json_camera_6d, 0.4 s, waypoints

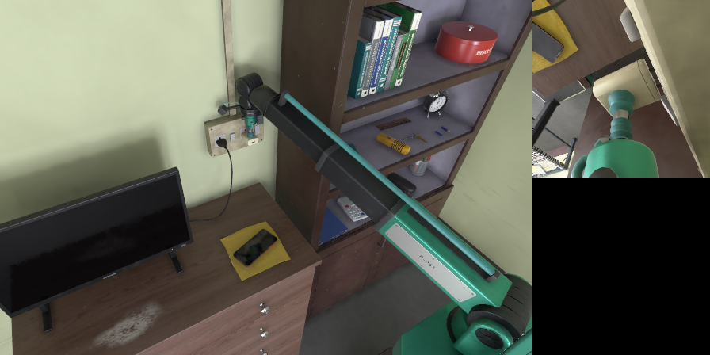R -54 -144 1220, -2 73 68, -25 -66 70, 0. Camera 1035, 1 -73 -68
{"arm": {"position": [-0.054, -0.144, 1.220], "rotation": [-0.967, 0.162, -0.198, -0.255, -0.664, 0.703], "gripper": 0.000}}

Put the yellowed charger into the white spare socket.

{"arm": {"position": [-0.062, -0.148, 1.236], "rotation": [-0.967, 0.162, -0.196, -0.254, -0.662, 0.705], "gripper": 0.000}}
